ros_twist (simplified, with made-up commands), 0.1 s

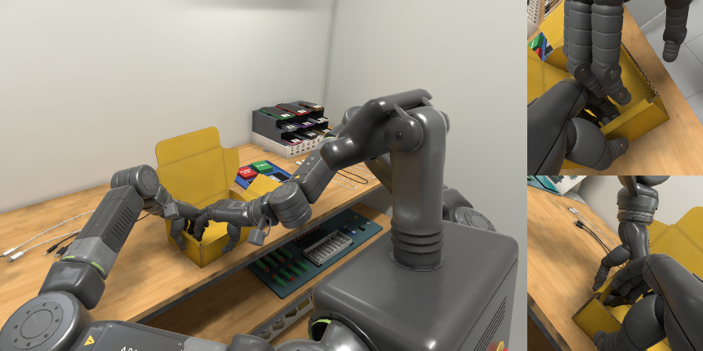R 479 90 902, 37 18 -91, 82 40 41, 58, tips 15 10 124, 21 83 125, 4 83 125, -13 83 122, -27 86 109. L 552 118 858, -2 5 -100, -8 100 6, 16, tips 15 -34 123, 20 -64 124, 5 -65 124, -12 -63 121, -28 -63 109. Base. Camera -29 392 1384, 66 -59 -47, -66 -75 3

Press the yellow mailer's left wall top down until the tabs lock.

right_twist: {linear: {x: 0.006, y: 0.001, z: -0.010}, angular: {x: -0.01, y: 0.00, z: 0.17}}
right_gripper: {position: 0.058}
right_thumb: {thumb_x: 0.000, thumb_y: 0.000, thumb_z: 0.000}
right_index: {index_x: 0.000, index_y: 0.000, index_z: 0.000}
right_middle: {middle_x: 0.000, middle_y: 0.000, middle_z: 0.000}
right_ring: {ring_x: 0.000, ring_y: 0.000, ring_z: 0.000}
right_little: {little_x: 0.000, little_y: 0.000, little_z: 0.000}
left_twist: {linear: {x: 0.000, y: 0.000, z: 0.000}, angular: {x: 0.00, y: 0.00, z: 0.00}}
left_gripper: {position: 0.001}
left_thumb: {thumb_x: 0.000, thumb_y: 0.000, thumb_z: 0.000}
left_index: {index_x: 0.000, index_y: 0.000, index_z: 0.000}
left_middle: {middle_x: 0.000, middle_y: 0.000, middle_z: 0.000}
left_ring: {ring_x: 0.000, ring_y: 0.000, ring_z: 0.000}
left_little: {little_x: 0.000, little_y: 0.000, little_z: 0.000}
cmd_vel: {linear: {x: 0.000, y: 0.000}, angular: {z: 0.00}}
